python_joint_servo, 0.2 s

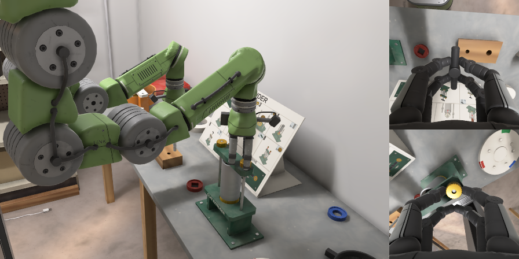R joints -11 -11 79 43 122 145 -104, 508 -114 246, 0 0 -100, -54 -84 0, 24, tips 19 -20 146, 18 20 146, -18 6 141, -18 -6 141. L joints 9 -5 48 68 123 144 24, 500 263 172, -1 -1 -100, -1 100 -1, 8, tips 19 13 146, 18 -11 146, -18 -11 146, -18 12 146. Torso joints 809. Base. Camera 23 -776 756, 42 78 -46, 89 -46 2
right.servo_j([-0.195, -0.193, 1.382, 0.754, 2.130, 2.531, -1.809])
right.gripper.move(0.024)
right.move_thumb(0.019, -0.020, 0.146)
right.move_index(0.018, 0.020, 0.146)
right.move_middle(-0.018, 0.006, 0.141)
right.move_ring(-0.018, -0.006, 0.141)
left.servo_j([0.160, -0.090, 0.843, 1.180, 2.152, 2.520, 0.428])
left.gripper.move(0.008)
left.move_thumb(0.019, 0.013, 0.146)
left.move_index(0.018, -0.011, 0.146)
left.move_middle(-0.018, -0.011, 0.146)
left.move_ring(-0.018, 0.012, 0.146)
torso.move(0.809)
base.move(0.000, 0.000, 0.000)

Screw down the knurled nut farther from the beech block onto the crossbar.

right.servo_j([-0.204, -0.127, 1.274, 0.827, 2.070, 2.606, -1.389])
right.gripper.move(0.009)
right.move_thumb(0.019, -0.001, 0.139)
right.move_index(0.018, -0.006, 0.135)
right.move_middle(-0.018, -0.003, 0.137)
right.move_ring(-0.018, 0.004, 0.137)
left.servo_j([0.160, -0.091, 0.844, 1.181, 2.151, 2.521, 0.427])
left.gripper.move(0.000)
left.move_thumb(0.019, -0.003, 0.138)
left.move_index(0.018, 0.012, 0.134)
left.move_middle(-0.018, 0.012, 0.134)
left.move_ring(-0.018, -0.012, 0.134)
